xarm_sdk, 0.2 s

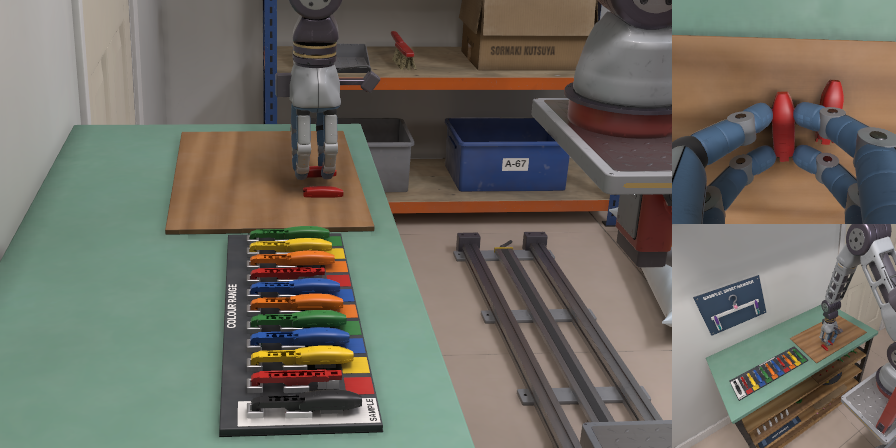R 707 -31 38, 0 0 -100, -6 100 0, 14, tips 19 -15 147, 18 15 146, -18 14 146, -18 -15 146. Base. Camera 798 1325 511, -8 -92 -38, -100 8 2
arm.set_servo_cartesian([707.1, -31.4, 38.5, -180.0, 0.1, -176.6])
arm.set_gripper_position(96)
arm.move_thumb(18.6, -15.4, 146.6)
arm.move_index(18.4, 14.9, 146.3)
arm.move_middle(-18.4, 14.2, 146.1)
arm.move_ring(-18.4, -14.7, 146.2)
base.move(0.0, 0.0, 0.0)

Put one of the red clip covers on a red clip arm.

arm.set_servo_cartesian([707.2, -31.4, 46.7, -180.0, 0.0, -176.6])
arm.set_gripper_position(0)
arm.move_thumb(18.7, -11.6, 145.2)
arm.move_index(18.4, 10.0, 144.6)
arm.move_middle(-18.4, 8.9, 144.1)
arm.move_ring(-18.4, -9.3, 144.1)
base.move(0.0, 0.1, 0.0)
